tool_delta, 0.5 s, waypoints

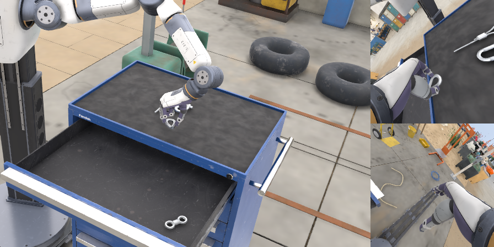R -600 637 1063, 0 100 0, -10 0 -99, 96, tips 15 -12 123, 21 106 124, 4 106 125, -13 107 122, -28 104 102. L 46 816 1245, 0 100 -1, 97 0 -26, 16, tips 15 -25 124, 15 -68 125, 6 -44 64, -10 -41 57, -22 -41 52. Base. Camera 1835, 6 55 83, 99 -12 0

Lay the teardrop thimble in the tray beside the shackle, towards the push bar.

R500500500 L635549511501501563486t502479495i503520494m500499499r500498499l500500500 B500500500
